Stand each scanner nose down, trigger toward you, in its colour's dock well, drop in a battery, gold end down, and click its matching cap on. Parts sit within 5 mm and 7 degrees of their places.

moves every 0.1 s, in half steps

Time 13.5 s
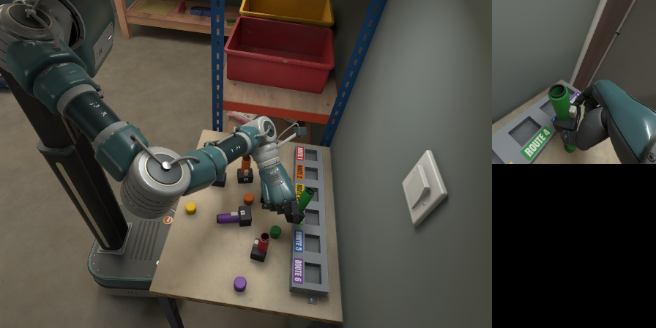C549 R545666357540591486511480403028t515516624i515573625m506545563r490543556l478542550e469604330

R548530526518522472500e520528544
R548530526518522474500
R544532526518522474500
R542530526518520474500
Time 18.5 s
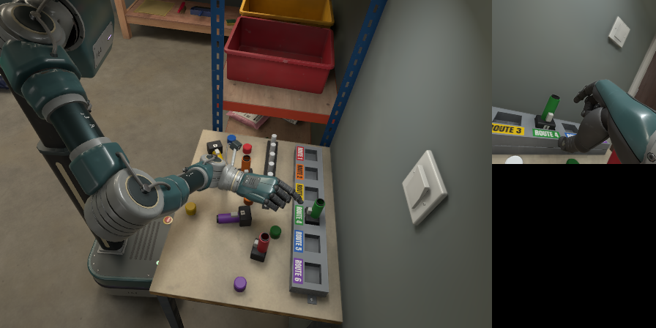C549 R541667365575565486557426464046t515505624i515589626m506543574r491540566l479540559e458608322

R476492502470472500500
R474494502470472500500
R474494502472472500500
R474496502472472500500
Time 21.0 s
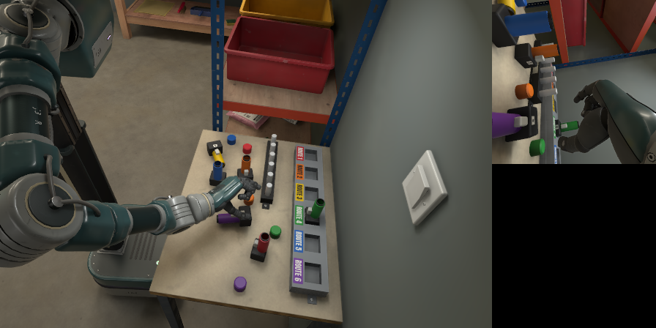C549 R518669366581559501530457585046t515505624i515589626m506543574r491540566l479540559e437589303

R486512502476478500500
R482516502470472500500
R484518502472472500500
R486520502472472500500
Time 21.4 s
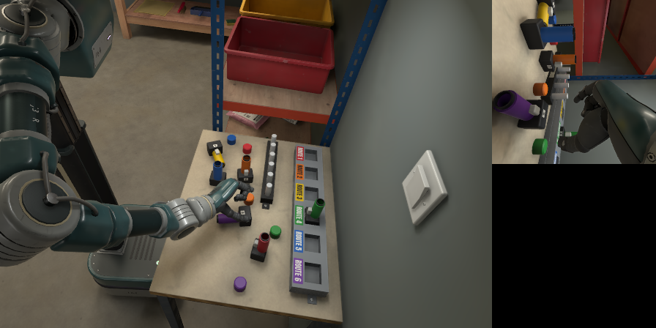C549 R515673366580559505512475596046t515505624i515589626m506543574r491540566l479540559e437587303

R488520502472472500500e504494500
R488518502472474500500
R490518502474476500500
R492514502478480500500
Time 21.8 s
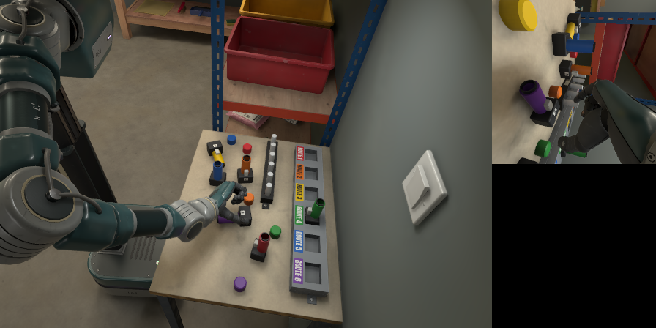C549 R513677366579561508494494600046t515505624i515589626m506543574r491540566l479540559e438585303

R494512502484484502500
hold
R498502504496496500500
hold
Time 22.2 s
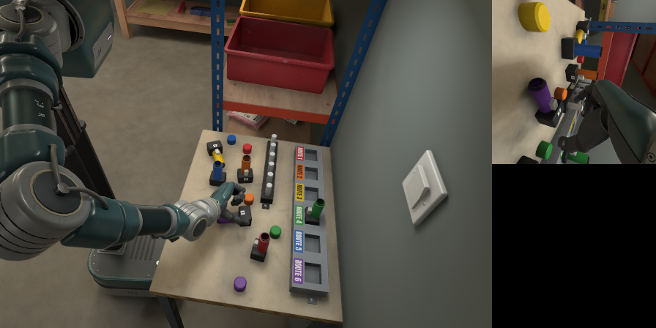C549 R512678366578561509488500599046t515505624i515589626m506543574r491540566l479540559e440584304

hold
R498506504500502500500t500503500i500499500
R498516506t500505500i500497500
R500528508t500505500
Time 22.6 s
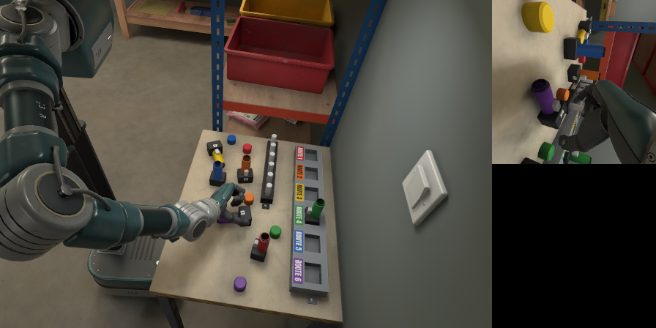C549 R513680367578562509489500599042t515508624i515587626m506543574r491540566l479540559e441585304

R500536508t500505500i500497500
R500536506t500504500i500496500
R498530502t500504500e506524508
R496516502t500503500i500496500
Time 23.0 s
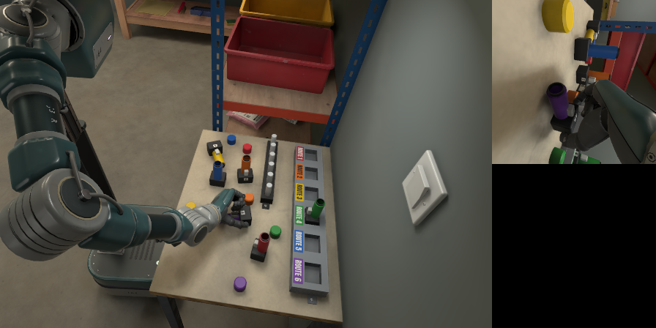C549 R513687367578562509489500599035t515513624i515583626m506543574r491540566l479540559e444590306

R496506502t500503500i500496500
R498500502t500503500i500496500
Rt500503500i500495500
Rt500504500i500495500
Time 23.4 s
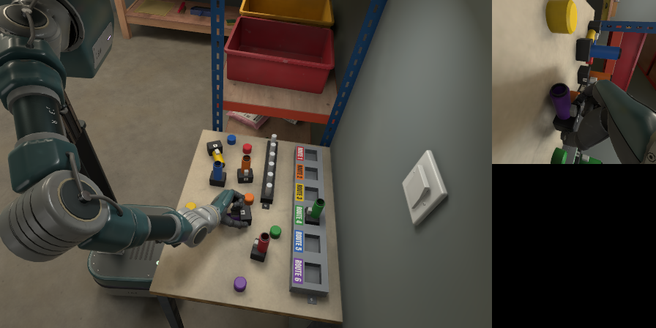C549 R513688367578561508489500599030t514516624i515577626m506543574r491540566l479540559e443591306

Ri500494500
Rt501504500i500494499
R498496502t502515498i502484497m500500498r500500497l500500499
R498490502t502526494i503475493m500500497l500500497
R498480502502502500500t502530492i503473492m500500497
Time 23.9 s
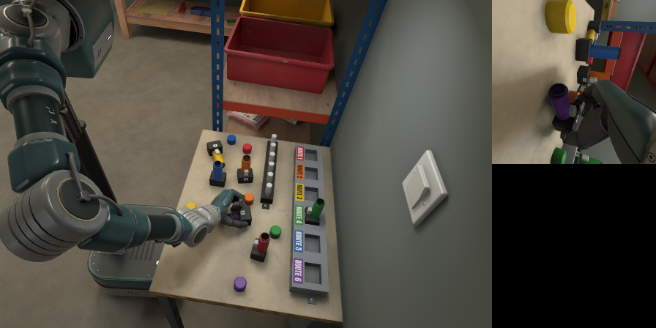C549 R513687367578562508489500599028t515517624i515575625m506544572r491540564l479540558e443590306

R500470502508506500500t502531492i503472492m500500497r500500497
R502462500512512500500t502530492i504471492m500500497l500500498
R502460500518518498500m500500497r499500497l501501498
R502462498524524498500m500500497r499500497l501501498
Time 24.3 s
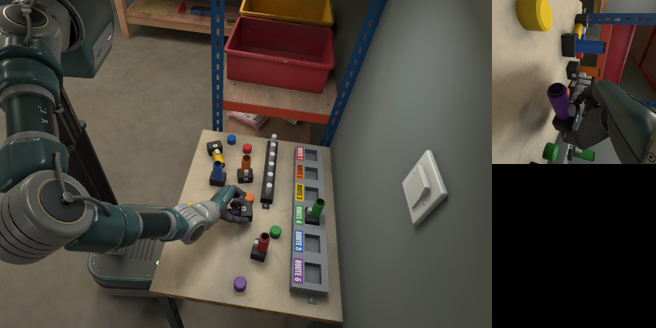C549 R513680367579561507497492600027t515518624i516575626m506544569r490540561l479540555e439588304

R504466496526528500500m500500497l500501498
R508466494528528500500m500500497r500501497l500500498
R508466494528528498500
R508468494528528498500m500501497r500501498l500501498
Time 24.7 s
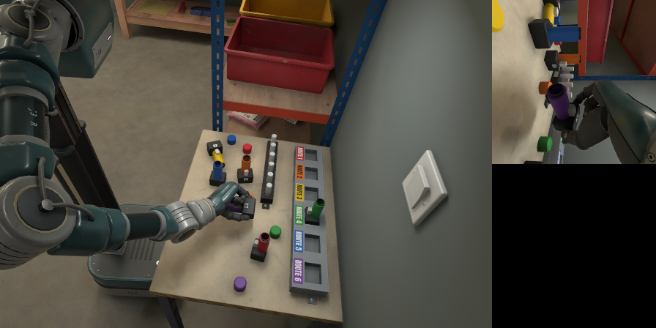C549 R515674365580560503516473595027t515518624i517575626m506544565r490541558l479541553e434589302

R508470494526526498500
R508472492524524498500
R504480494518520500500r500501499
R504484498514514500500
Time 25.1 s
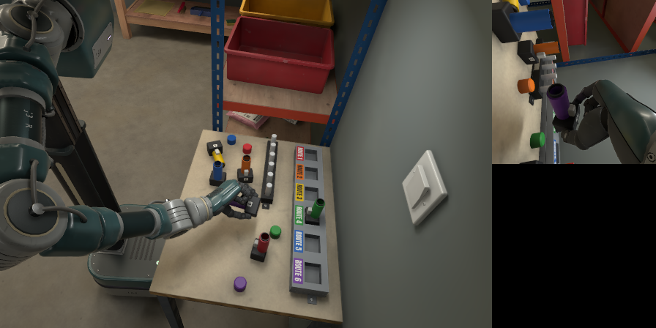C549 R517668363581559500532457585027t515518624i517575626m506545563r490541557l478542551e432590302

hold
R500496502
R498498502
hold
R498496502500502500500
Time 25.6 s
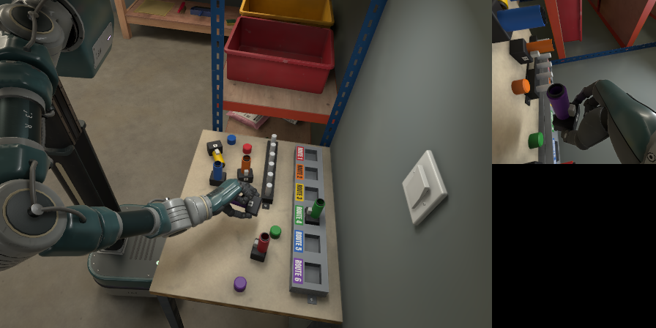C549 R517668362581559499534454582027t515518624i517575626m506545563r490542556l478542551e431590302

R500494500504506500500
R504488496510510500500
R508484492518516500500
R512478490524522500500t504529492r500501499
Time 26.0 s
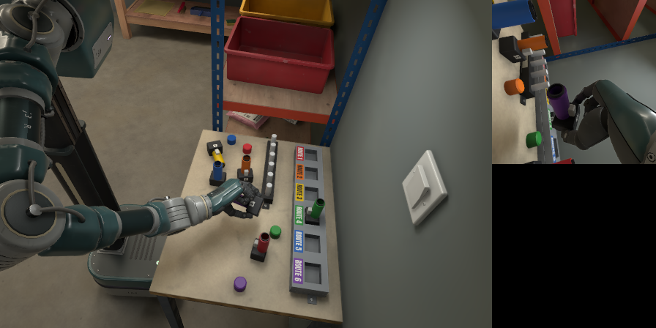C549 R518666361581559498540449576027t515518624i517575626m506545563r490542556l478542551e431590302

R514476488526526500500
R516476486528528500500
R516478484528528500500
R516480482528526500500
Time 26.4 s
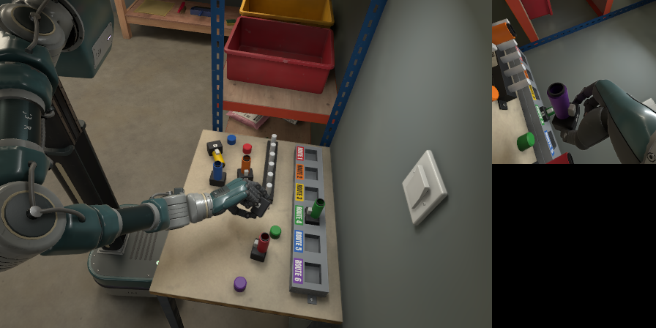C549 R522661358580560494552436556027t516518624i517575626m506545563r490543556l478542551e431591302

R518480480528526498500
R518482480530528498500e512502504
R520484480530528500500e514504506
R520486480528528500500
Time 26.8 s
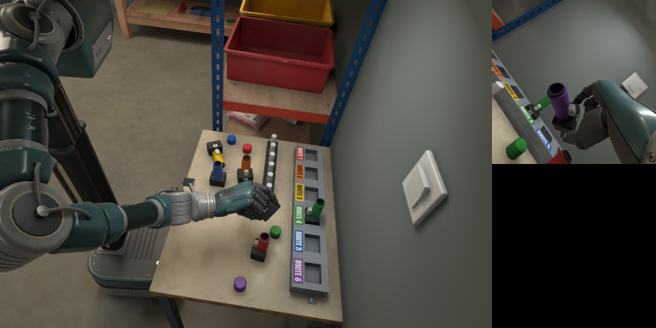C549 R526658353579561492560426530027t516518624i517575626m506545563r490543556l478542551e433592303

R520490480528528500500
R520490480528528500500
R520492478528528500500
R520494478528526498500
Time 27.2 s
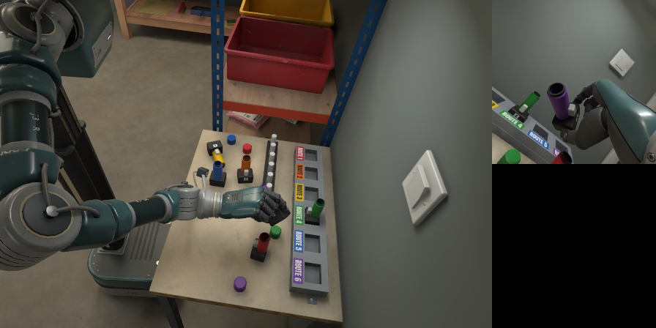C549 R531656348577563490564423502027t516518624i517575626m506545563r490543556l478542551e435594304

R520498480528526498500
R520498478528528498500
R522498478528528500500
R520500478528528500500
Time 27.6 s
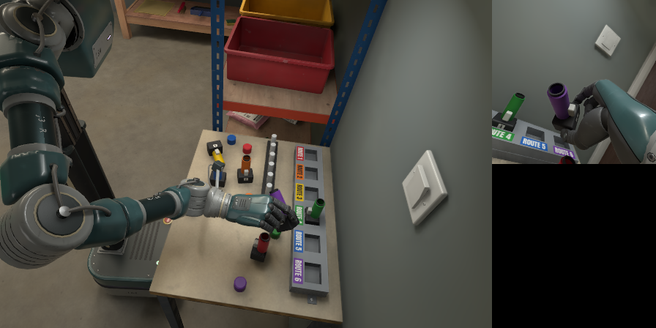C549 R535657343575565488561425474027t516518624i517575626m506545563r490543556l478542551e437597306

R520502480528528500500
R520506480528530500500e524512514
R522506480528530500500
R522506482528528498500
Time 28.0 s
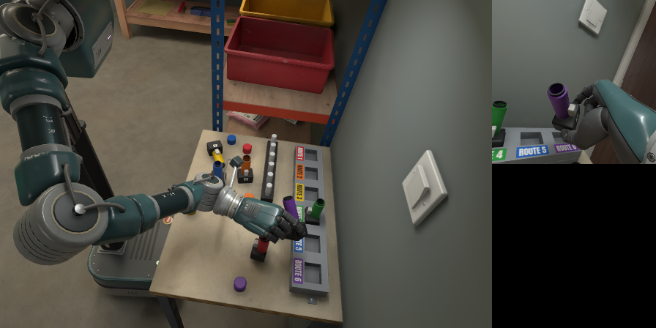C549 R540658338573567487552433448027t516518624i517575626m506545563r490543556l478542551e442600309

R520508480526528498500
R518512480526528500500
R518514482528528500500
R520514482528528500500
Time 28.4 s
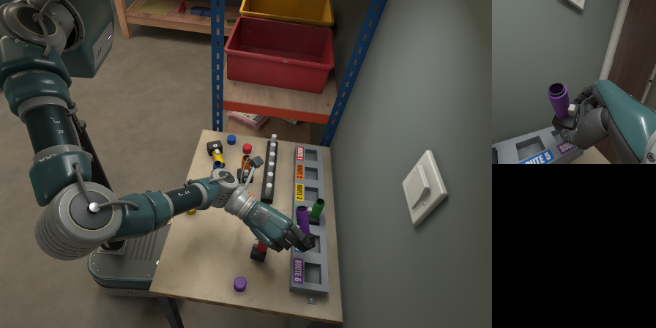C549 R544661333571569486539445426027t516518624i517575626m506545563r490543556l478542551e445604312

R518514484528528500500
R518514484528528500500e522510518
R516518484528528500500e524510518
R516518484526528500500e522512520
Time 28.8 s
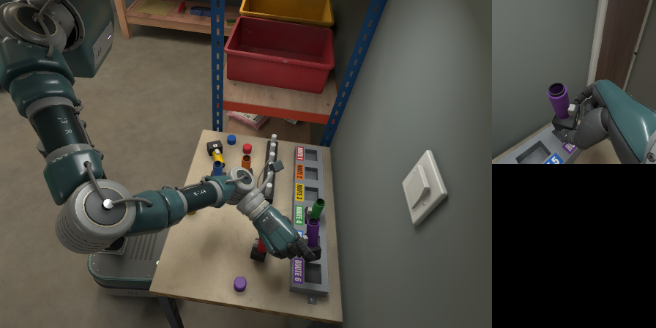C549 R549665329568572487523462410027t516518624i517575626m506545563r490543556l478542551e450606315

R514522486526528500500e520514520
R514522486528528500500
R514524488528528498500
R510524490528528500500
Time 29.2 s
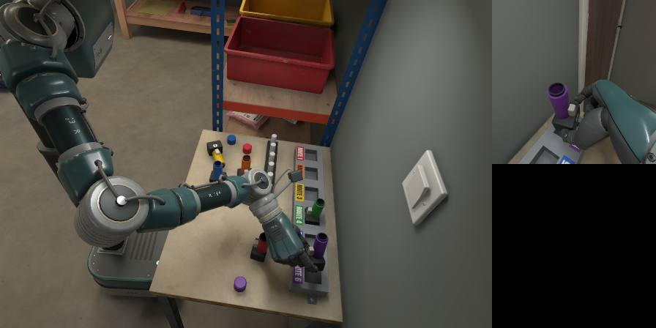C549 R552670326566574488503481402027t516518624i517575626m506545563r490543556l478542551e453609319

R508524492526528500500
R508522492524526500500
R506520496520520500500
R502512496514514500500
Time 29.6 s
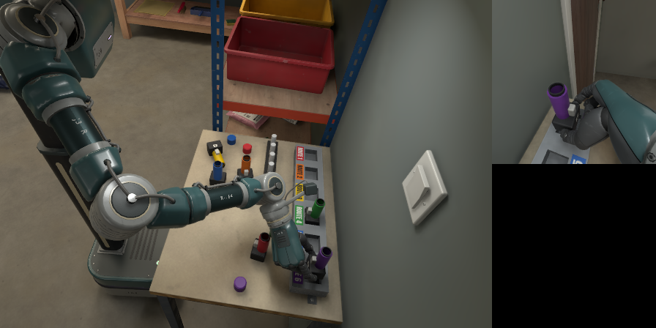C549 R554676324564576490486499401027t516518624i517575626m506545563r490543556l478542551e456612324

R500506500508508500500
hold
hold
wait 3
R496496500
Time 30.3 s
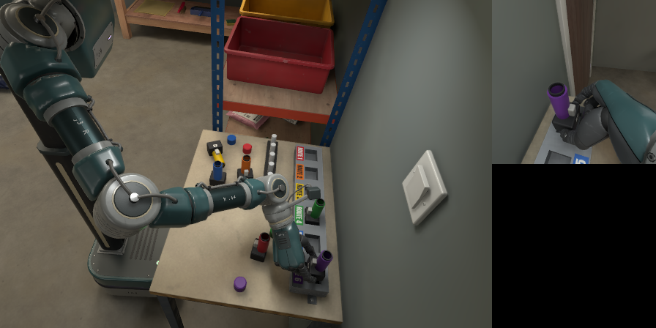C549 R554677324563577490482502402027t516518624i517575626m506545563r490543556l478542551e457613324

hold
R498496500
hold
hold
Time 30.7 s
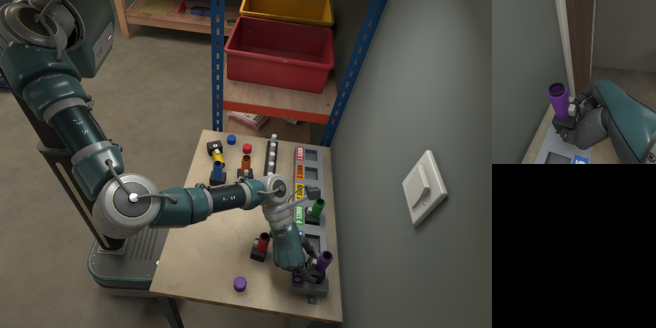C549 R554677324563577490482502402027t516518624i517575626m506545563r490543556l478542551e457613324

R498502502498498500500
R496508502
R496514502498496502500
R498516502
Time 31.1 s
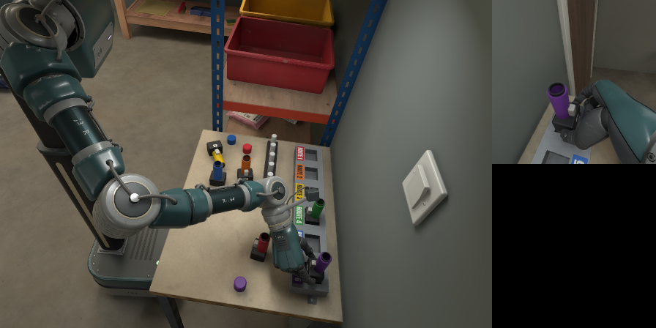C549 R554679324563577491484501401027t516518624i517575626m506545563r490543556l478542551e457613325

R498514502
R498512504
R498506502
hold
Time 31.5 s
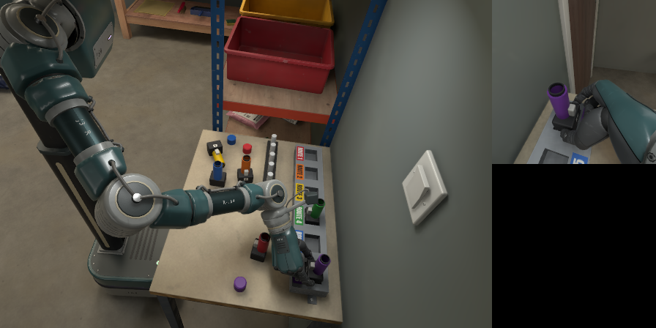C549 R554682324563577491484501401027t516518624i517575626m506545563r490543556l478542551e457615326

hold
hold
R498498502t501515497i500485497
R498500502t500499500i500499500
Ri500501500
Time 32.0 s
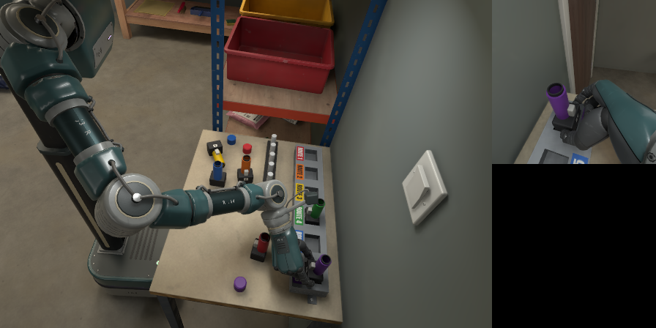C549 R554681324563577491484501401030t516516624i516576626m506545563r490543556l478542551e457615326

Rt500499500i501502500
R498500502t500499500i500503500
Rt500498500i500503500
R498498502t500492500i500509500m500499504r500499504l500498502
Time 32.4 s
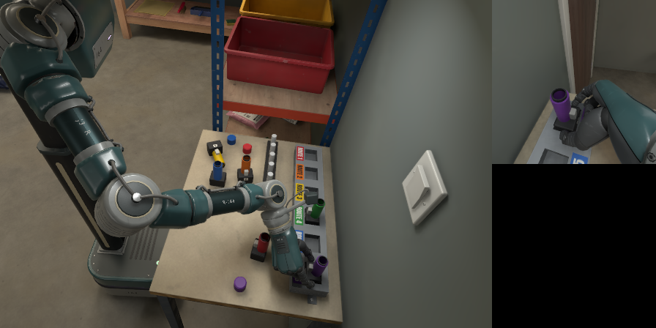C549 R554682324563577491484501401032t516514624i517579626m506545563r490543556l478542551e457615326

R498494502t500490500i499511500m500498507r500499503l501497503
R496482502498498500500t499493500i498511499m500499509r500498507l500498505e502488492
R496468502t499499500i498503500r500499504
R494462502498496502500i499498500m500501504l500500502
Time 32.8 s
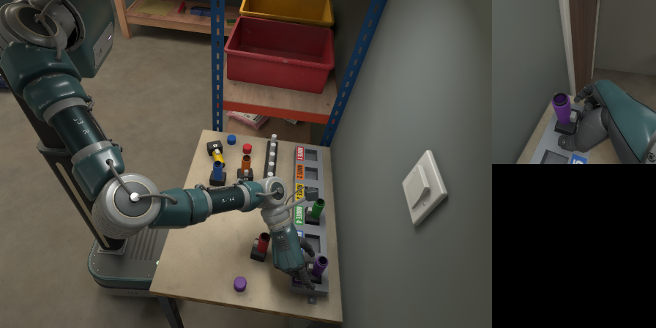C549 R554678324563577491485500401044t515507624i515589625m506543572r490541562l478539556e457613324

R492464502496496504500t500502500i500496500r500500502l501500502
R494476504i500497500m500500502
Rr500500502
Rr500500502l500500502
hold
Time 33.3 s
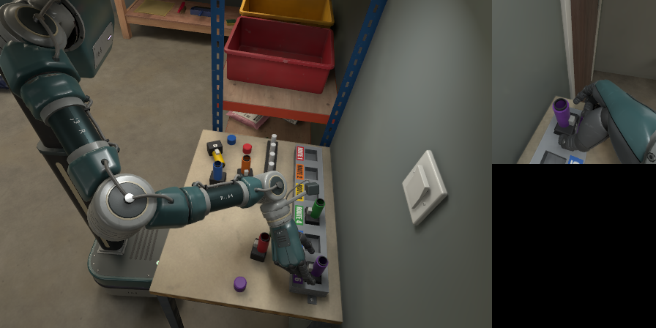C549 R553674324562578490487498401041t515508624i515586626m506543574r490541565l479539558e456611322

Rr500500502
Rl500500501
Ri500501500
Rt500495501i502506501m499501512
Rt500488501i505513501m498515535
Rt500483499i506514500m499537547
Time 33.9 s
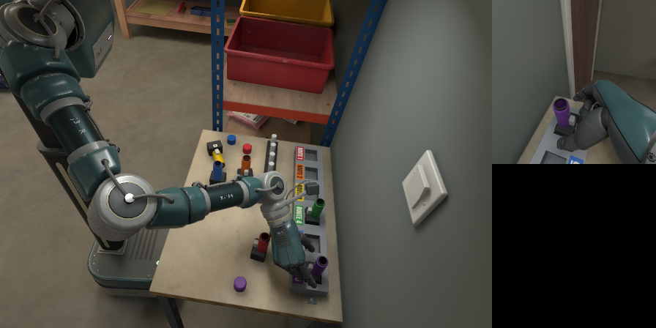C549 R553674324562578490487498401058t515499626i518596627m505549599r490541566l479539560e456611322

Rt500485498i507513498m501558537
Rm502543518
Rm501528502
Rm500512499
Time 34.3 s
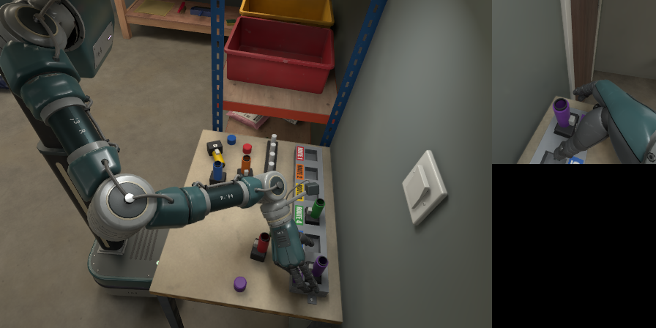C549 R553674324562578490487498401096t515488623i524604625m506601626r490541566l479539560e456611322

Rm500507499
R498496502t500506502i500498501m500499500
R492484502498496504500t500512502i500493501m500491500
R484466502496490508500t500516501i500488501m500489500
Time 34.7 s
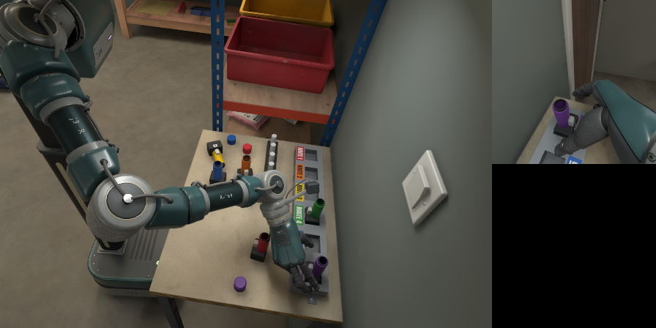C549 R552672324560579491489497401088t515496625i524599626m506600626r490541566l479539560e456610322

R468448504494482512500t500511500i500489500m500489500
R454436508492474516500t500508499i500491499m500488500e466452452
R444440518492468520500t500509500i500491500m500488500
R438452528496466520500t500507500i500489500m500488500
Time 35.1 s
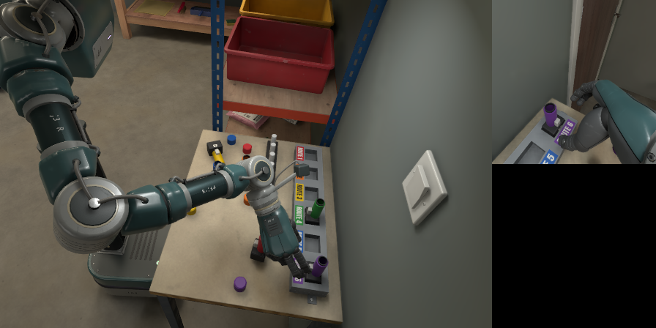C549 R542661327552586497508492401061t515509625i524586626m506585626r490541566l479539560e449602313

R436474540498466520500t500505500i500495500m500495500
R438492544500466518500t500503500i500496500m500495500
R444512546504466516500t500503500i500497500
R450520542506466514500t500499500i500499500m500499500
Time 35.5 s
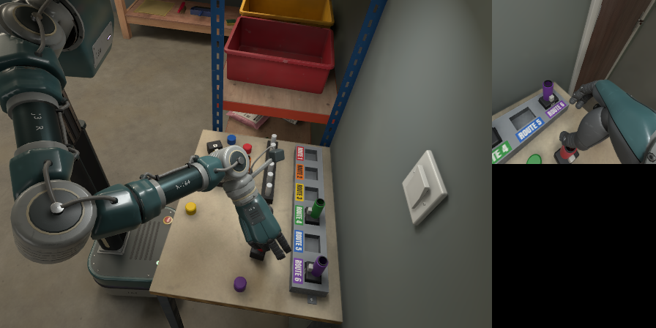C549 R530661336540591509533495406051t515513625i524580626m506579626r490541566l479539560e440597307

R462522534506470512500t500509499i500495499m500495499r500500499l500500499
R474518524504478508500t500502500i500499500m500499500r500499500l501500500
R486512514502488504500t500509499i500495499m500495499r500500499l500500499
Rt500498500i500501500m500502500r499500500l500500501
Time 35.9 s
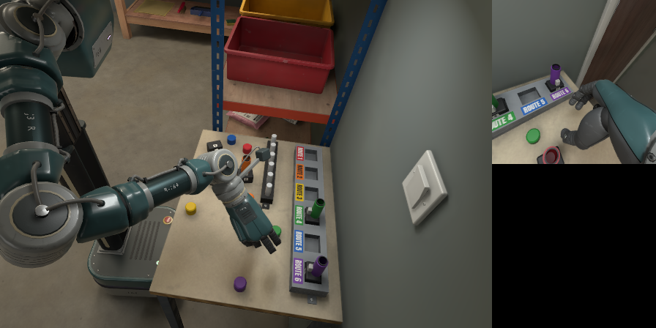C549 R525664340533593517546499411042t515519624i523576625m506576625r490540566l479539559e437595305

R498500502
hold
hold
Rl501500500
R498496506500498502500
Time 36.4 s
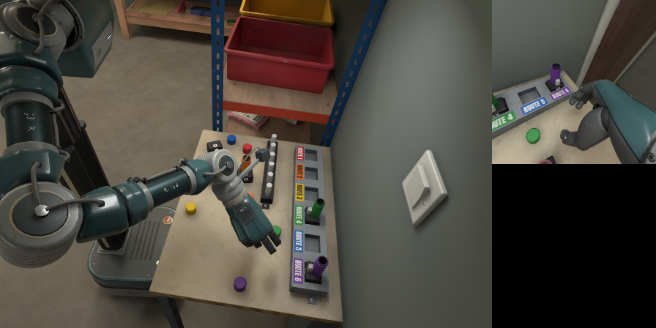C549 R525664340533593517546500411047t515516624i524578625m506578625r490540566l479539560e436595305

R494494516498490502500
R490490528496480504500
R486488538494470506500
R486486546492466508500e502486496
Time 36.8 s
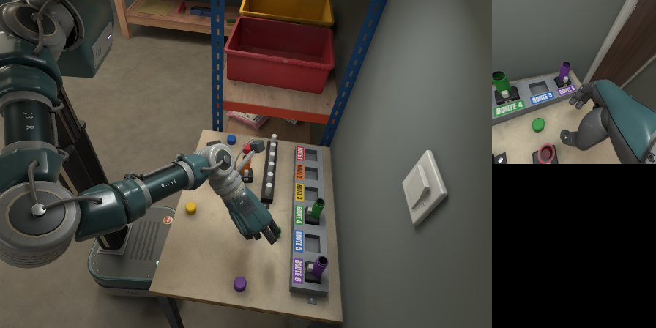C549 R523663346527594519559499419047t515516624i524578625m506578625r490540566l479539560e436594304

R484488550492464508500e506486498
R484492552492462508500
R484500550492462508500
R486506544492466508500
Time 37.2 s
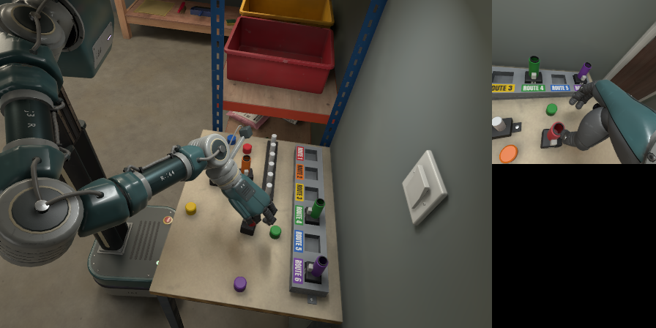C549 R520662356516597518578499438047t515516624i524578625m506578625r490540566l479539560e438593304

R490512532494472506500
R492514522496480504500
R494508512498490502500
hold
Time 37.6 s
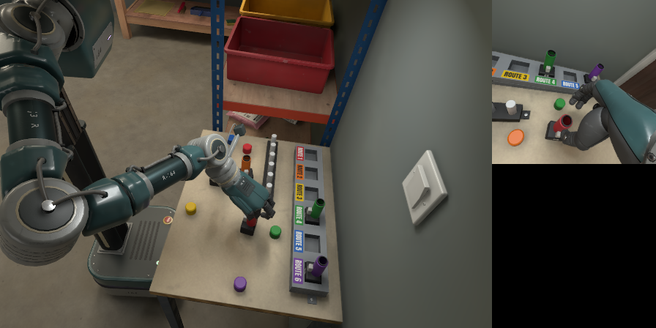C549 R519664359511598517585500448047t515516624i524578625m506578625r490540566l479539560e439594305

hold
hold
R498506502t500504500i500496500m500496500
R498516502t500505500i500495500m500495500
R498530502
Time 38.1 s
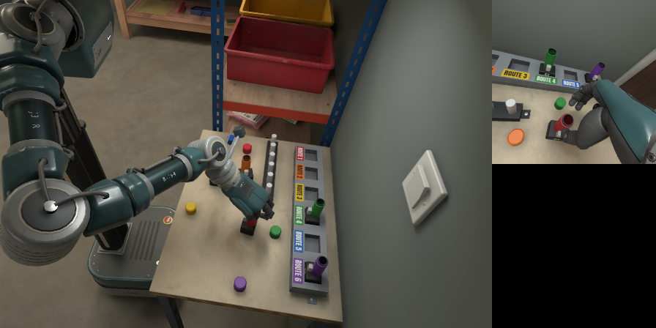C549 R519666359511598517585499447040t515519624i524574625m506574625r490540566l479539560e439594305

R498538502t500504500i500496500m500495500
R498540502t500504500i500496500m500495500
R498534502i500496500
R498522504t500504500i500496500m500495500
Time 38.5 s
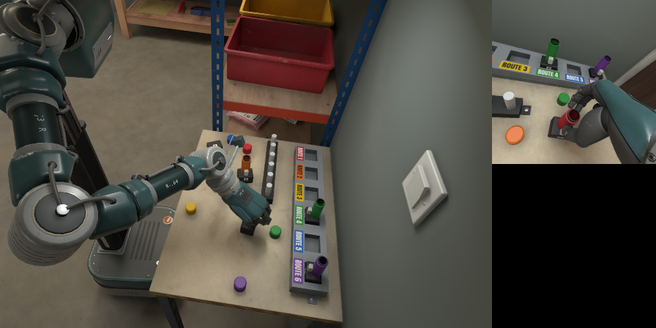C549 R519674359511598518585500447031t515523624i523569625m506569625r490540566l479539560e439598307

R498510502t500504500i500496500m500496500
R498502502t500504500i500496500m500495500
Rt500504500i500496500m500495500
Rt499499500i500496500m500495500
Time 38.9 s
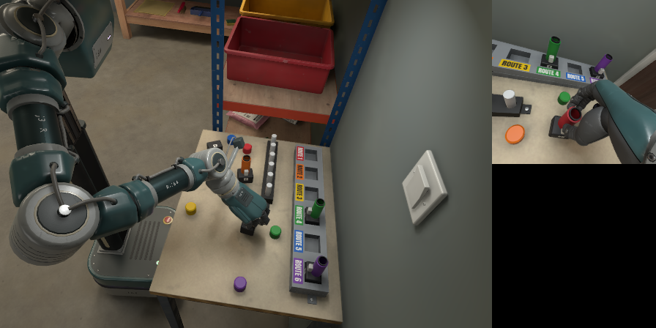C549 R519675359511598518585500447023t516526625i524565625m506564625r490540566l479539560e440598307

Ri500496500m501500500
R500490504500498500500i500495500
R502478506t500502500i500501500m500499500
R508454514t501514497i499496499m499494498r500500499l500500499
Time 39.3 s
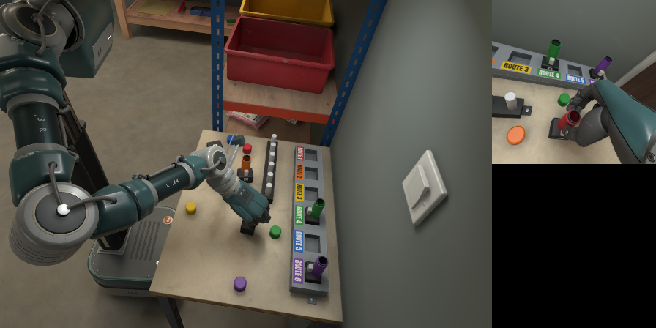C549 R519672360511598518585500448024t515524625i524563625m506564626r490540566l479539560e440598307

R518434526500498500500t502522494i499493497m499489496r500500497l500500497e520478502
R534420544500496500500t502518495m500491496l501500497
R544420558498494500500t502519494i499491496m500489495r500500497
R556432572500494500500t502521494i498490497m500488495r500500497l501501497
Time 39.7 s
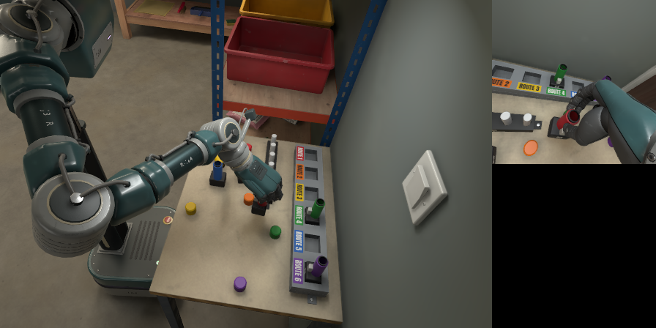C549 R527657369511598518587499451020t515527624i524562625m506563625r490540563l479539557e446595309

R561448580500496500500t502524492i498489496m499487494
R567464588500496500500t502527490i498488496m499486494r500500497
R569478592500494500500r500501497l500500498e584510571
R571492594500494500500l500500498e579508577
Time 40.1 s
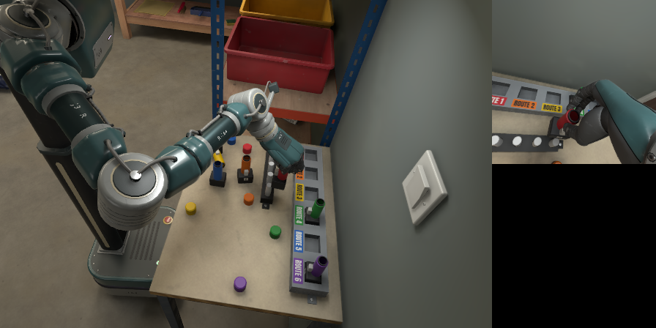C549 R542651387509598518589500454019t515528624i524562625m506563625r490541559l479540554e463597321

R571502592r500501497l500500498e573512585
R569510592500496498500e565516588
R569516590500494498500r500501498l500501498e559514592
R569524590e551516598
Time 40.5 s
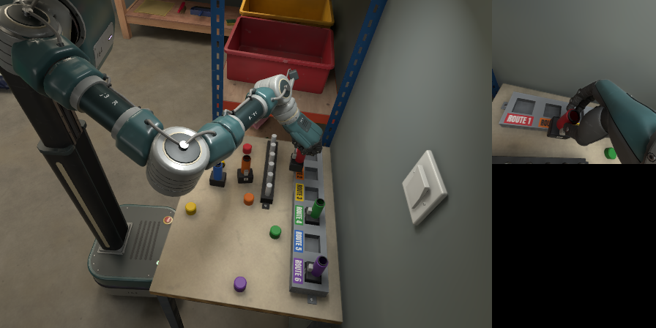C549 R557654405508598518590500457019t515528624i524562625m506563625r490542557l478541552e477600339

R569528588500496498500e545516604
R563532584500496498500e537512602
R557532574500496498500
R542526556500496498500
